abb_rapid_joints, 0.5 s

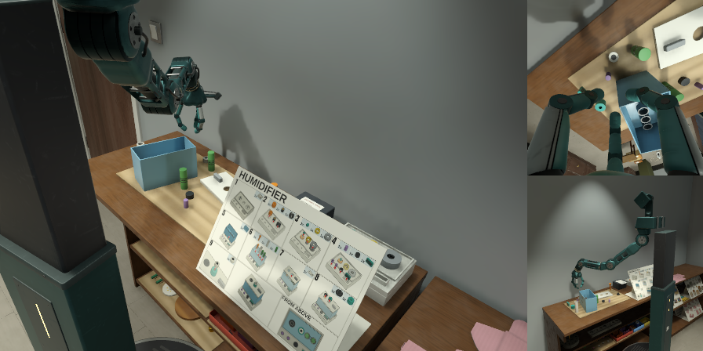R joints -27 44 54 -8 -63 -164, 604 257 163, -7 1 -100, -97 -23 7, 38, tips 0 -28 153, 24 14 152, -24 14 152. Torso joints 758. Base. Camera -391 -585 752, 75 40 -52, 50 -87 5
MoveAbsJ [-26.8,44.4,54.4,-7.7,-63.3,-164.4], vmax, fine, tool0;
g_MoveTo 38.4;
Set_thumb [0.0,-27.8,152.5];
Set_index [23.5,13.6,152.4];
Set_middle [-23.9,13.8,152.0];
Set_torso [757.6];
Set_base [0.0,0.0,0.0];

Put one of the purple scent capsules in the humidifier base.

MoveAbsJ [-27.8,47.1,44.9,-8.1,-56.1,-163.0], vmax, fine, tool0;
g_MoveTo 38.6;
Set_thumb [0.0,-27.5,152.5];
Set_index [24.2,13.9,152.4];
Set_middle [-23.0,13.7,152.5];
